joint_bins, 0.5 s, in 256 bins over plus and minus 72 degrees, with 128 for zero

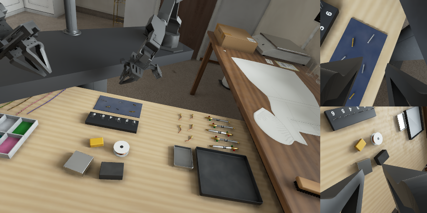R joints 33 -24 145 16 18 71, 323 -281 253, 51 43 -75, 59 46 67, 22. L joints 54 38 83 33 58 92, 280 4 125, -33 -34 -88, -81 58 8, 28. Camera 820 -384 558, -49 61 -63, 65 73 21

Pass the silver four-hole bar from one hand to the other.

131 136 122 132 132 76 87 146 152 99 102 131 123 110
